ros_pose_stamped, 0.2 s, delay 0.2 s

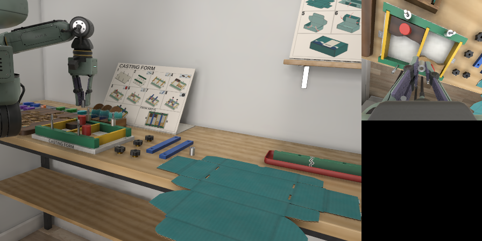R 564 30 996, 1 0 -100, 33 -94 1, 15. Base. Camera -207 -740 1173, 87 44 -22, 46 -89 6
pose: {position: {x: 0.5639, y: 0.0295, z: 0.9956}, orientation: {x: 0.985, y: 0.170, z: 0.004, w: 0.002}}
gripper: {position: 0.0147}
base: {forward: 0.0000, left: 0.0000, turn_left: 0.000}

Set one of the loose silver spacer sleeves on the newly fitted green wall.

pose: {position: {x: 0.5001, y: 0.0926, z: 0.9872}, orientation: {x: 0.985, y: 0.170, z: 0.000, w: 0.001}}
gripper: {position: 0.0005}
base: {forward: -0.0001, left: -0.0003, turn_left: 0.000}
